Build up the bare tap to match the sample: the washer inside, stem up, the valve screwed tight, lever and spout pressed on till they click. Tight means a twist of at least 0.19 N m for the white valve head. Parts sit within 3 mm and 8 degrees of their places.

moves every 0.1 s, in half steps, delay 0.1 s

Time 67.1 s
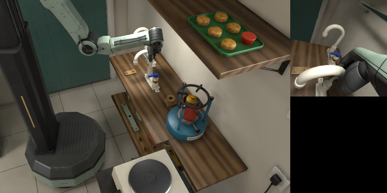C546 R524741562495600499520502598010t520540648i531569650m507570649r486552567e442701532

hold
R500514500
R500506500
R500500500
R500496500
R500494500
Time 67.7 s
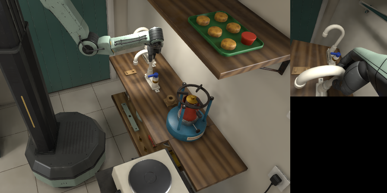C546 R524741562495600499520502598011t520540648i531569650m507570650r486552567e442701532

hold
R502494500
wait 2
R502496500t501511497i499494498m500495498
Rt500501500i500499500m500499500
R502498500t500499500i500501500m500501500
R502500500
R500502500t500500499i499501499m500501499
R500498500t500500499i500501500m500502500
R500478500t500496500i500505500m500505500r500500501
R500454500t499491500i500512499m500509500r500498505
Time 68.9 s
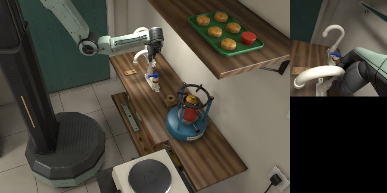C546 R524741562495600499520502598016t520537648i531571650m507572650r486552567e442701532

R500434500t499488500i499513499m500511500r500497508
R500422502t500489500i499512500m501511500r500497508
R497420514t500495500r500499507
R493426531t500499500
R485444560r500500503
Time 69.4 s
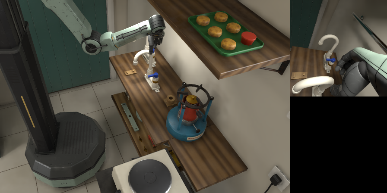C546 R524723563495600499520502598043t519524648i531587650m508586650r487548577e447699533

R483462580
R484476574
R489484555
R494492527
hold
